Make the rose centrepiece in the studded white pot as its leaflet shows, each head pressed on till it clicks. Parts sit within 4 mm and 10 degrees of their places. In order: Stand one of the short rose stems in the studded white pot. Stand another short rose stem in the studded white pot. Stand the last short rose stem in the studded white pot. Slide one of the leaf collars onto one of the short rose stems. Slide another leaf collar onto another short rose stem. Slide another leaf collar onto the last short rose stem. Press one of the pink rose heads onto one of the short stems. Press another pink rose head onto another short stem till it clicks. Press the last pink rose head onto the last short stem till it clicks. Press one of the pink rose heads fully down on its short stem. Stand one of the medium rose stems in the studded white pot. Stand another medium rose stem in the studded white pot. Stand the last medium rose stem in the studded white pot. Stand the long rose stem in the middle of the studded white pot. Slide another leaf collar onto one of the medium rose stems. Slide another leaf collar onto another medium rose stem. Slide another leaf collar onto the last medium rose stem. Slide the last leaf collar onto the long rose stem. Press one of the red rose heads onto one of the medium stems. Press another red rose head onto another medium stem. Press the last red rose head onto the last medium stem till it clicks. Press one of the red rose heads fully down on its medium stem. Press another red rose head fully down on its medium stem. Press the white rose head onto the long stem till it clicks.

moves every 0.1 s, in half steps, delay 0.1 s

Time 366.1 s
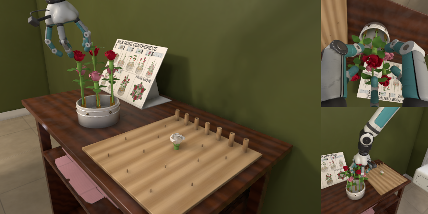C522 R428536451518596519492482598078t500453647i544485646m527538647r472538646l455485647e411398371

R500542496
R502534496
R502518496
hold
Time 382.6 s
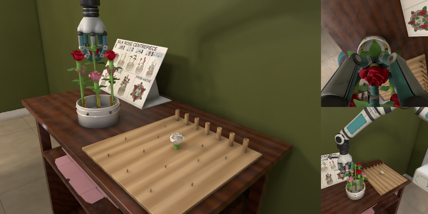C522 R436547481501600500578499438013t500486647i514495646m509512646r491512646l487495647e421427397

Rt500499500i500499500m501500500l500500499
Ri501500500m501501500l499500500
Rr499501500
Rt500499500i501500500m501501500l498499500
Rt500498500i502499500m501502500r498502500l497499500
Rt500497500l498499500
Rm500501500
Ri500500499
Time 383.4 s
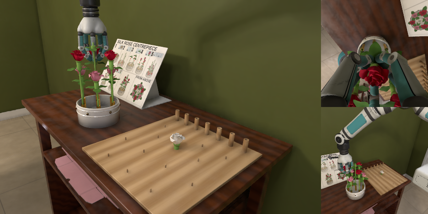C522 R436547481501600500578499438019t500483647i516495646m510514646r490514647l484495646e421427397

Ri499500500
hold
hold
R499496497490500498500t500497500i503499500m502502500r498503499l496499500
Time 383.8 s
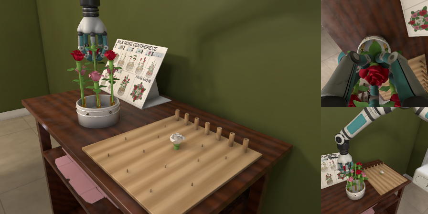C522 R436547481501600500578499438020t500482647i516494646m510515646r489514647l484494646e421427397

R498494499480500495500t500493500i507498500m504505500r496506499l493498500
R498496504477500493500t500490500i510497500m506508500r494508499l490497500
R497496505477500493500t500489500i512497500m507509500r493509500l489497500
R496496505485500495500t500489500i512496501m507510501r493510501l488496501
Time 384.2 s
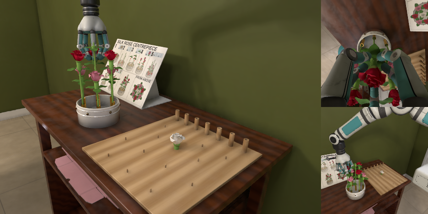C522 R436546482505598483578486439038t500472647i525492646m516521646r484522646l475492646e420437402

R498498504493500497500t500489500i512496501m507510501r493510501l488496501
R498498504496500498500t500489500i512496500m507510500r493510500l488496500
R498496504496500500500t500489500i511496500m507510500r493509500l489496500
R496496503494500499500t500491500i509497500m506508500r495508500l491497500
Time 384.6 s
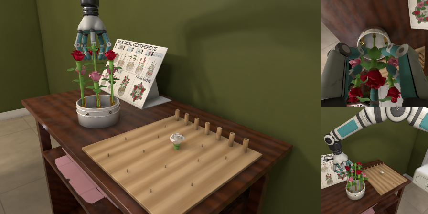C522 R436546483507598479578482440063t500460647i537488647m523531647r477532647l463488647e419441403

R498494504
R498488499
R500478496
R500464496
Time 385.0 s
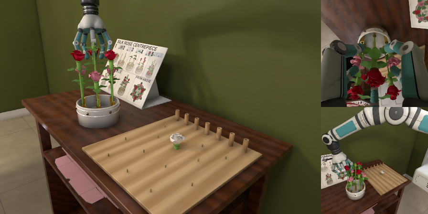C522 R436544484507597477578480440078t500453647i544485647m527538647r473538647l456485647e419443404

R500456496503500499500
R499454497506500501500
R500454496505500503500
R503462495505500503500
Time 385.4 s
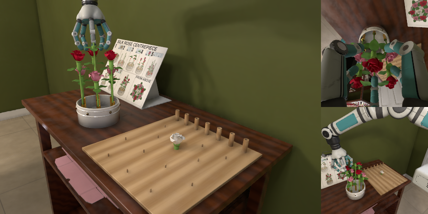C522 R435535484507598480578482440078t500453647i544485647m527538647r473538647l456485647e418438402

R502472496
R499484497
hold
hold
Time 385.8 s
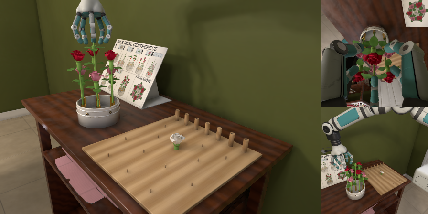C522 R436531484506598482578484439078t500453647i544485647m527538647r473538647l456485647e419433400

hold
R500498496501496498500
R498502495499492497500
R495518496495492496500
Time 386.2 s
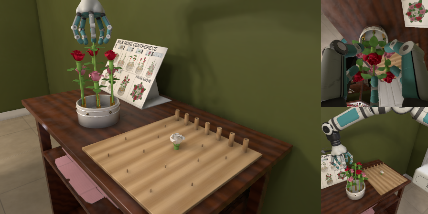C522 R435531484507598481579483442078t500453647i544485647m527538647r473538647l456485647e418433400

R496538498492494494500
R498546499493496497500
R499546497496498498500
R500540496498500499500
